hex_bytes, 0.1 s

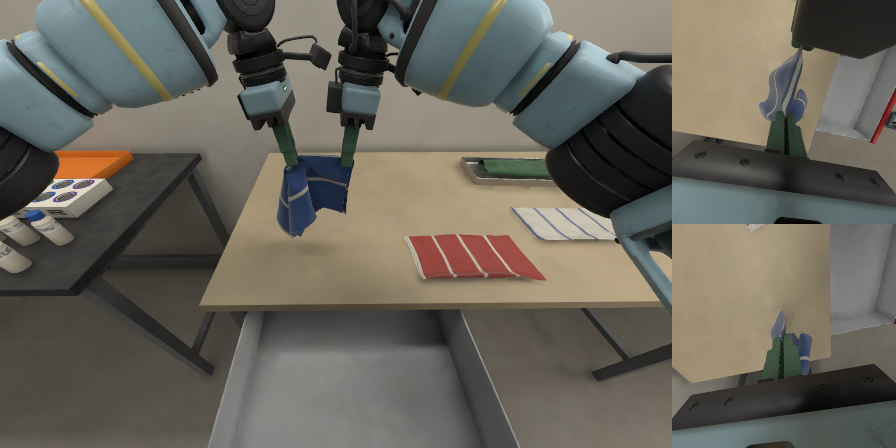R 20 190 377, -13 99 0, 1 0 -100, 3. L -80 189 378, 17 98 0, 0 0 -100, 2. Base. Head 0 43. Camera 1288, 0 68 73, 100 0 0

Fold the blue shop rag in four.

800800800800800800F3B800800800800800800FFF800848800800800
